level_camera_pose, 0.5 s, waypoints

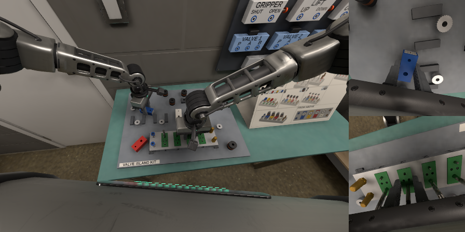R 63 450 190, 0 100 0, -100 0 -9, 27. L -139 476 344, 0 100 0, -27 0 -96, 29. Base. Head 4 57. Camera 1329, 0 84 54, 100 0 0
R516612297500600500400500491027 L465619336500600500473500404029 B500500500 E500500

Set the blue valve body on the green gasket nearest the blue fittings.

R516614297500600500400500491000 L465619336500600500473500404000
